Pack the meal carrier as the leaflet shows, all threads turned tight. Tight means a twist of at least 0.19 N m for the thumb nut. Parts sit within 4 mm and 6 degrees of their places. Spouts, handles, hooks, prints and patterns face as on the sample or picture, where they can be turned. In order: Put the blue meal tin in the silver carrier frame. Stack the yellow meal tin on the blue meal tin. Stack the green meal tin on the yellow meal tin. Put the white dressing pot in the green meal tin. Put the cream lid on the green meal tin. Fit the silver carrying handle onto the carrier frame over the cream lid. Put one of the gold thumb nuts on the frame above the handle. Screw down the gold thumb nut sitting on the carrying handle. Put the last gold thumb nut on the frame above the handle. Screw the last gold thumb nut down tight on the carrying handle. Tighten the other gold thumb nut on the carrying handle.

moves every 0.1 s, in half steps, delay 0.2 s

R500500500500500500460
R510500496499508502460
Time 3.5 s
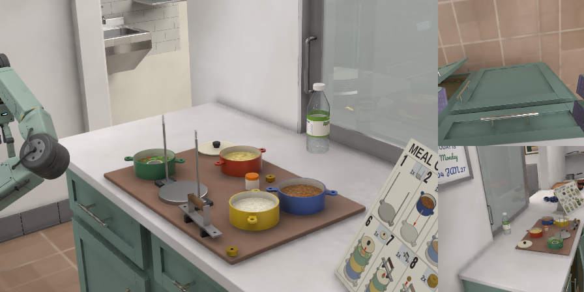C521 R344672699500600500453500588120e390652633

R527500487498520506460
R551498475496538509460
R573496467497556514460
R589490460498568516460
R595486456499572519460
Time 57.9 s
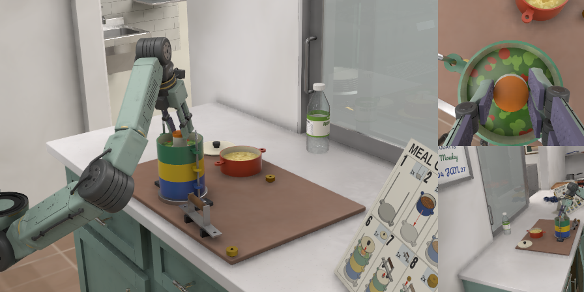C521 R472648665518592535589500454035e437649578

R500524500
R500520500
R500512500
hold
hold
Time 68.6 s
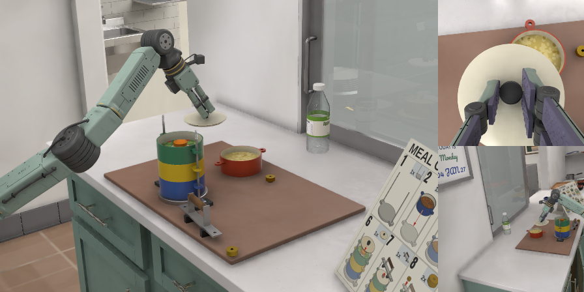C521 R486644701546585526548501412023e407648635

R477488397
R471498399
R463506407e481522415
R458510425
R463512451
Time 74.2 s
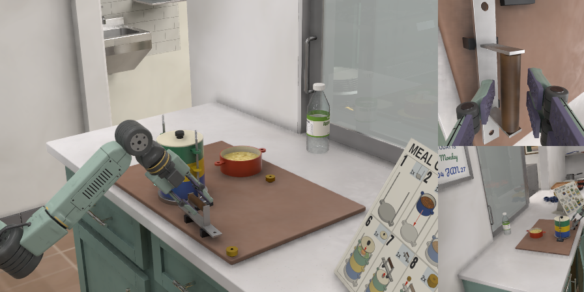C521 R485678616553580529570439538034e385684572

R498498500500500500466
hold
R500500500
hold
hold
hold
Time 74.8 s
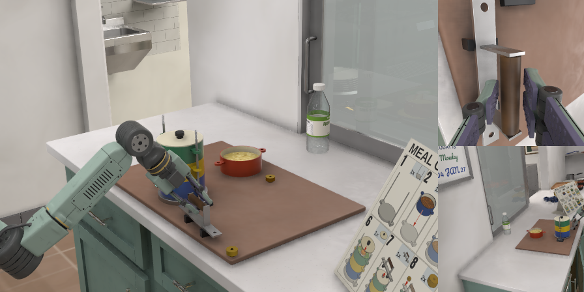C521 R484678616553580529570439538018e385684572

hold
hold
R500498500
R500482500
R500464500
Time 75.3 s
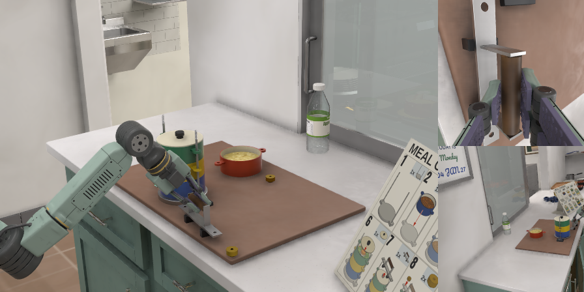C521 R484678616553579529570439538018e385684572

R500458500
R500462500
R500478500
hold
hold
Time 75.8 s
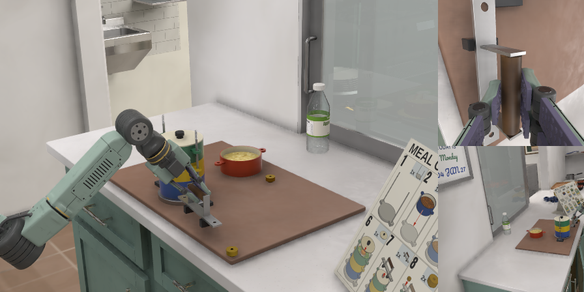C521 R485670616553580529570440538018e386678575

hold
R492482506
R482464513500498500500
R471440521500494500500
R463424527500494500500
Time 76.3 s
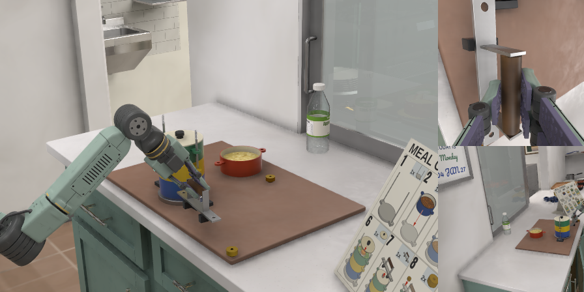C521 R483666617553580529570439539018e386676575

R457410533500492500500
R455408537500492500500
R459410545500492500500
R466416555500492500500
R472426571500492500500e515450548
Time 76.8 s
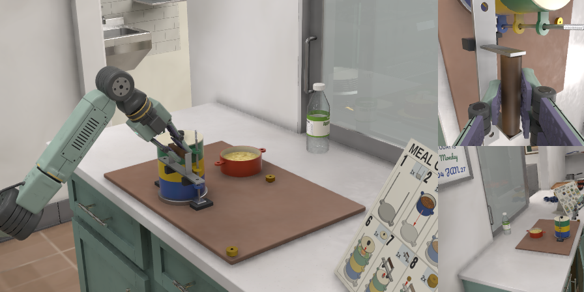C521 R472643627551580533567439544018e386661581

R478438585500494500500
R489454594
R497468600
R509484596
R519494587
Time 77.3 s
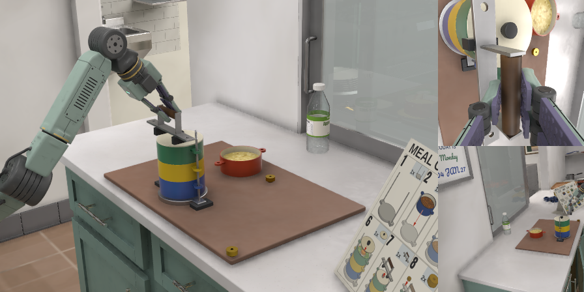C521 R467628650549580535565440546018e390649596

R522504559
R519506535
R510504516
R504502504500500500500
hold
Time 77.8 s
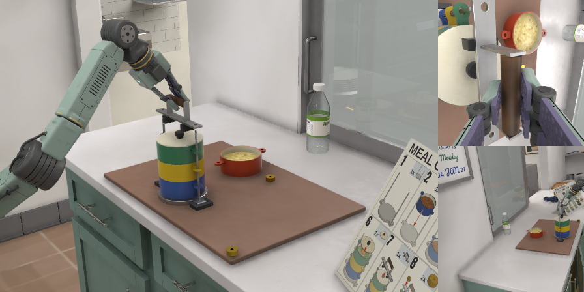C521 R472628665549580535565440546018e395646605

hold
R498506498
R496512498
R498516498
R500516498
R500518500
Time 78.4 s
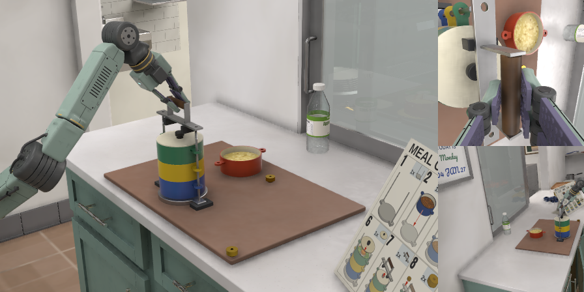C521 R471630665549580535565440546018e395648603

R498520500
R498520500
R500518500
hold
hold
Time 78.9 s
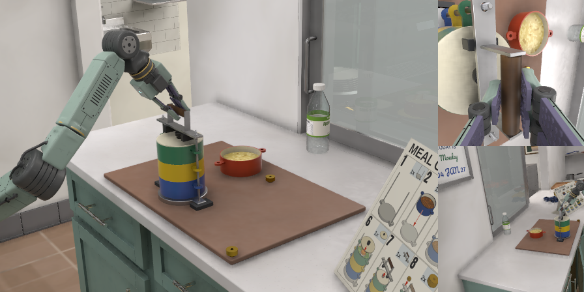C521 R471636665549580535565440546018e395651600

hold
R500502500500500500511
hold
hold
hold
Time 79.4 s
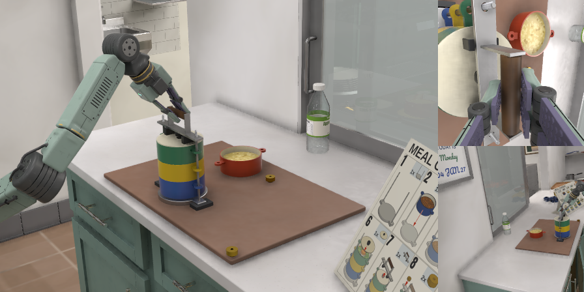C521 R471636665549580535565440546023e395652599

R498496498
R490484492
R484472484500500500511
R483466470500506502500
R489468456502514506500
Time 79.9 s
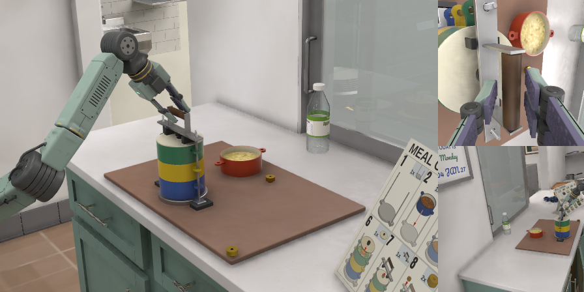C521 R470633663549580535565440546029e394650599

R504482440504522510500
R518494423506530514500
R524504417508534516500
R524510419510534516500
R524514421512532514500
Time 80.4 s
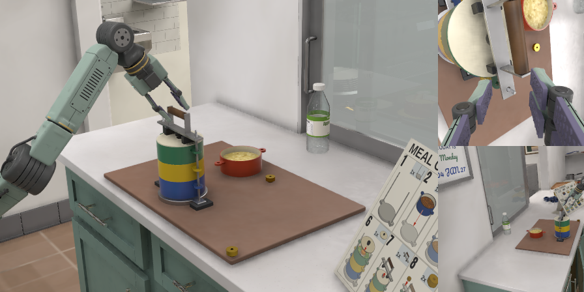C521 R471629646548583528579446527040e390646598

R524522421512534514500
R524530429512532514500
R524538431514532514500
R526546435516534514500e507528482
R528550441518534513500
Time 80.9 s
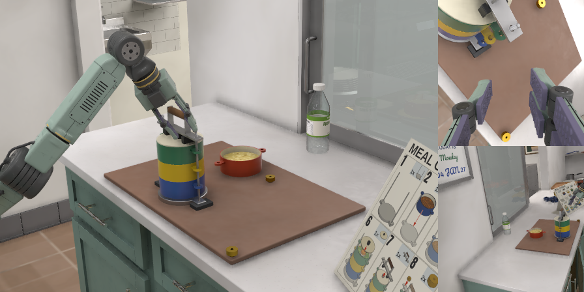C521 R478636625544586525589456495040e389648595

R529554449518532511500
R529558449518532509500
R529558449518530509500
R531556449518532509500
R531554451518532509500
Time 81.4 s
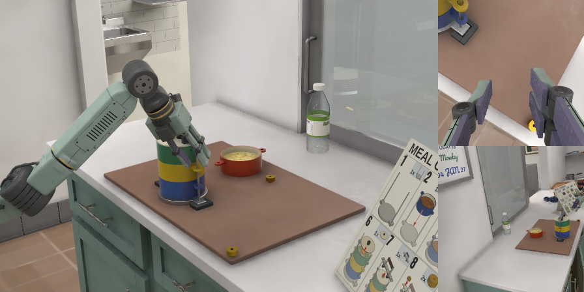C521 R485651610543586527587470460040e391657589

R531552449518532507500
R532552445520532505500
R534550445520532505500
R534550443520532503500
R534548445518532501500
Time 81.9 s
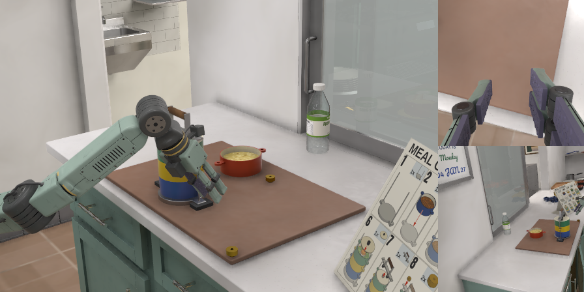C521 R494666596545584530572486432040e393665586

R532544445516532502500
R531540451516528502500
R523528463512522500500
R515518476506514498500
R508508488502506498500
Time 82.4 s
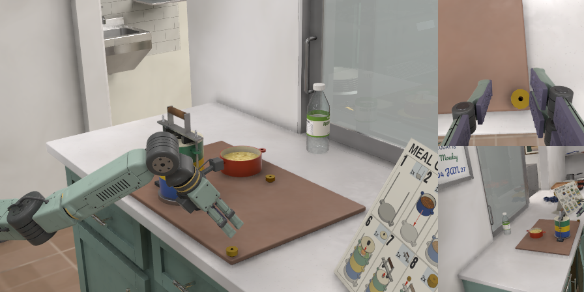C521 R503677583551580530551500414040e394671585

R502502498500502500500
hold
hold
R498514498
R498528498
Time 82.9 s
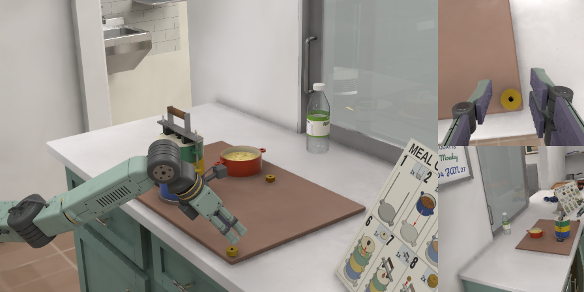C521 R504678581553580529549500413040e394672584

R498536500
R498536502
R498530500
R500524500
R500514500
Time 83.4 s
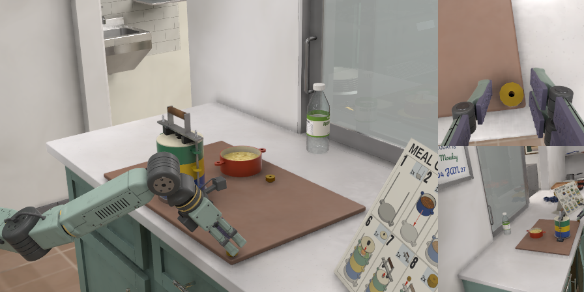C521 R503687581553580529549500413040e392678579

hold
R500500500
R500500500500500500460
hold
hold
hold
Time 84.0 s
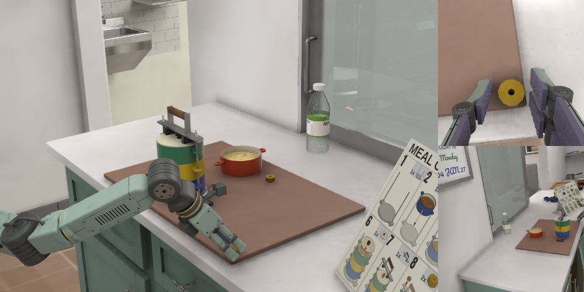C521 R503688581553580529549500413036e391680579

hold
hold
hold
hold
R500490500
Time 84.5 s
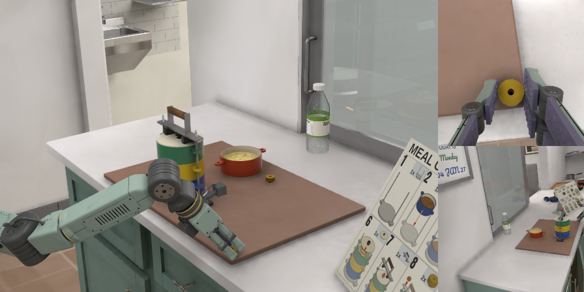C521 R503688581553580529549500413027e391680579

R500472500
R500460500
R500462500
R500474500
R500488500
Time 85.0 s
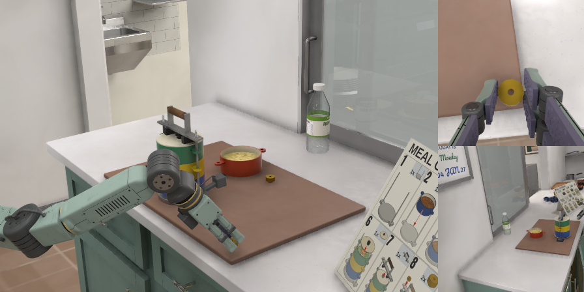C521 R503681581553580529549500413027e393675582

hold
hold
R492494514
R481484529
R467474547500498500500
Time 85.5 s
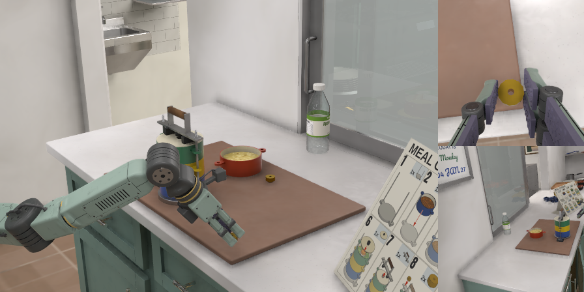C521 R503679582553580529549500413027e392674582

R456466565500494500500
R450460575500494500500e475502479
R448458580502494500500
R446458578502494502500
R444454578502494502500
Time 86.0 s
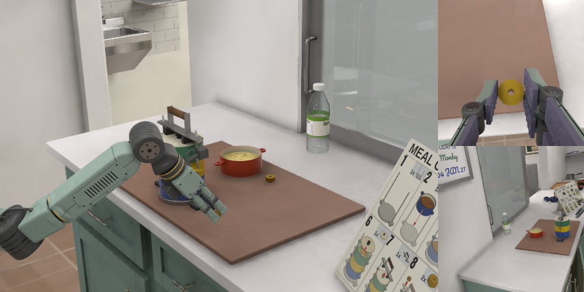C521 R491670599553579531551499414027e385674575

R440452576500494502500
R440454574500494502500
R440454574502494500500
R442456572502494500500
R442454576500494500500
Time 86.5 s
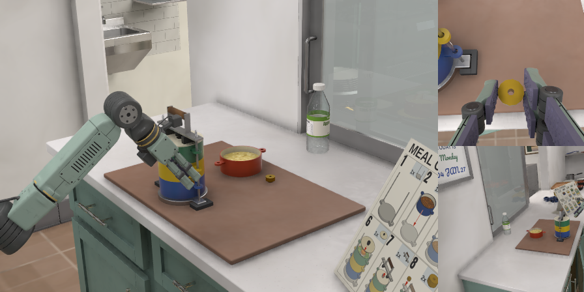C521 R475658620551579533555500417027e381669574

R444454580500494502500
R448456582500494502500
R454456583502494500500
R463458587502494500500
R469462589500494500500
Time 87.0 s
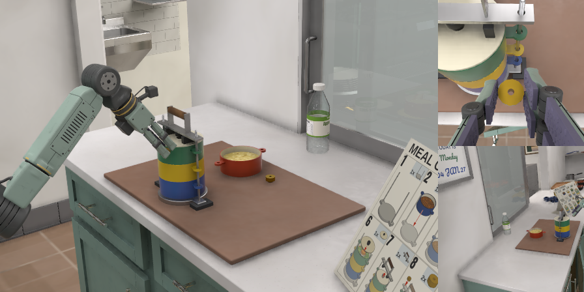C521 R461646642549579536559500420027e380659578

R475464593500494500500e525464545
R481464595500494500500
R489468592e538476557
R494474582502496500500e544488557
R498482560e529492541
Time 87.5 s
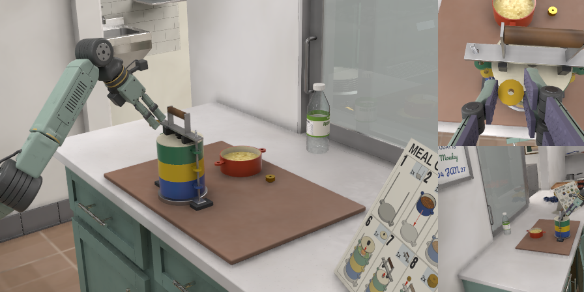C521 R454636667547580538563500422027e387650591

R499488536
R498494516
R500498504500498500500
hold
hold
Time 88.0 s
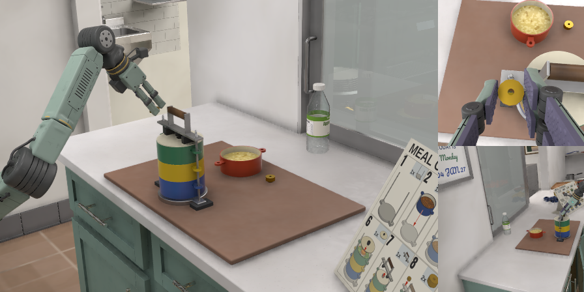C521 R454633676546580539565500424027e391648598

R512504512
R525506521500502498500e523508521
R525510521e529514523
R518512513e522516515
R508514506e512514504
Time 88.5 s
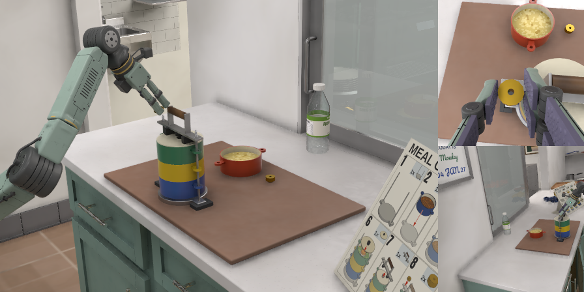C521 R458635680546580539564500423027e395649601

R502518502
R500520500
R500520500
R498512500
hold
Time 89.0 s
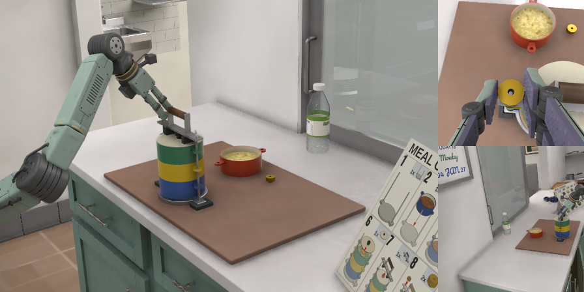C521 R459639680547579539564500423027e397653600

R500504500
hold
R500504500500502502500
R500502500500512502500
R500502500500526502500
R500500500500538502500e490476510
R498500500500542502500e503484522
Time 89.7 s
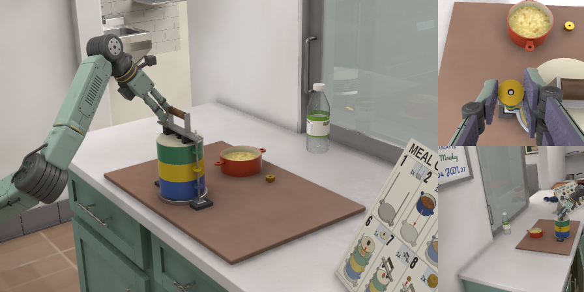C521 R459640680551579534556500417027e395651600

R498500502500542500500
R500500500500534500510
R500500500500518500505e500490510
hold
hold
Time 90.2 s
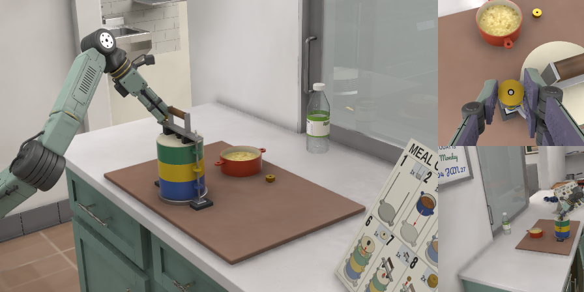C521 R459640681559579516527500404030e395646605

R500498500
R500482500
R500470502500498500468
R500474504496488496500
R504488504490478490500
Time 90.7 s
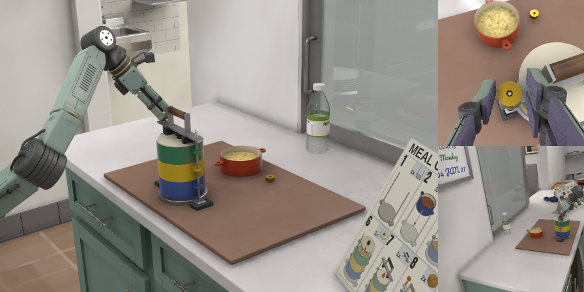C521 R459636681558579517528500404028e395645606

R508498502482476487500
R508504500476478485500
R506504500478484487500
R504506498484490488500e508510500
R502510498e516522502
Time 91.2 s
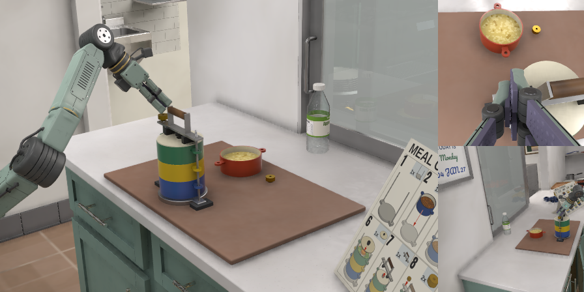C521 R460635681564575515545480413000e394645606

R502512500498498498500e516520502
Re510512502
hold
hold
R490504504
